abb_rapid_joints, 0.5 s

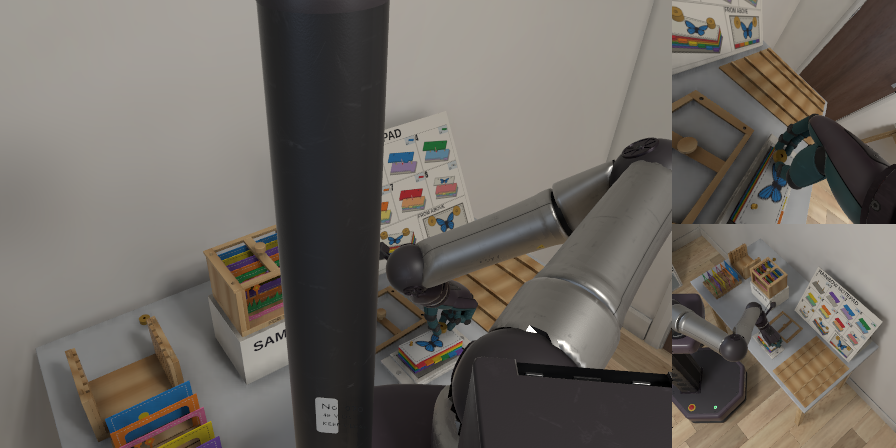R joints 34 79 56 117 55 -80 -42, 483 22 51, 0 0 -100, 71 -70 0, 13, tips 11 33 123, 24 61 125, 6 62 124, -10 41 57, -21 40 52. Torso joints 735. Base. Camera -286 121 811, 81 10 -57, 12 -99 -1
MoveAbsJ [34.0,78.7,56.2,116.9,55.0,-80.1,-42.2], vmax, fine, tool0;
g_MoveTo 13.2;
Set_thumb [11.5,33.4,123.1];
Set_index [24.3,61.5,124.8];
Set_middle [5.8,61.8,124.2];
Set_ring [-10.2,40.8,57.4];
Set_little [-21.3,40.4,51.9];
Set_torso [735.3];
Set_base [0.0,0.0,0.0];

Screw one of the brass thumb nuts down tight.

MoveAbsJ [29.8,82.9,60.3,108.6,67.9,-91.7,-28.1], vmax, fine, tool0;
g_MoveTo 0.0;
Set_thumb [21.7,45.3,120.2];
Set_index [22.5,55.4,122.9];
Set_middle [6.4,57.5,122.4];
Set_ring [-10.0,42.4,55.8];
Set_little [-20.9,40.4,51.7];
